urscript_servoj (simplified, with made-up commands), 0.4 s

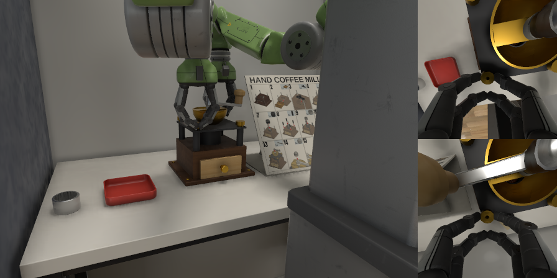R joints -15 10 31 70 122 145 60, 531 -81 157, 0 0 -100, 23 97 0, 18, tips 18 -17 146, 18 17 146, -18 6 142, -18 -7 142. L joints -26 -37 72 73 127 139 -129, 376 53 157, 0 0 -100, -22 -98 0, 18, tips 18 17 146, 18 -17 147, -18 -6 142, -18 6 143. Torso joints 833. Base. Camera -238 289 287, 89 -39 -25, -40 -92 0
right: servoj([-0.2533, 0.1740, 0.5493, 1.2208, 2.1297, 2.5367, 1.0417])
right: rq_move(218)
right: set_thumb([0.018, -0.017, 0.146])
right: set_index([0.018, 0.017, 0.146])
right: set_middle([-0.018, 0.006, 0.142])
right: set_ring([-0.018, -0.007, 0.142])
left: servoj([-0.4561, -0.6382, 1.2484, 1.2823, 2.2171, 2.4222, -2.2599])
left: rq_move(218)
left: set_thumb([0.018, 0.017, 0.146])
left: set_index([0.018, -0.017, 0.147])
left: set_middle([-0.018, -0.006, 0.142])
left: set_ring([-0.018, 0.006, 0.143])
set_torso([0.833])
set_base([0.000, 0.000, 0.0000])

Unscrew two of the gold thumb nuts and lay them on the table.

right: servoj([-0.2683, 0.1466, 0.6209, 1.1706, 2.1488, 2.5097, 0.6949])
right: rq_move(248)
right: set_thumb([0.018, -0.007, 0.142])
right: set_index([0.018, 0.002, 0.140])
right: set_middle([-0.018, 0.002, 0.141])
right: set_ring([-0.018, -0.003, 0.141])
left: servoj([-0.4745, -0.5961, 1.1950, 1.3239, 2.1714, 2.4828, -1.9180])
left: rq_move(245)
left: set_thumb([0.018, 0.015, 0.146])
left: set_index([0.018, -0.011, 0.145])
left: set_middle([-0.018, -0.014, 0.145])
left: set_ring([-0.018, 0.013, 0.145])
set_base([0.000, 0.000, 0.0004])
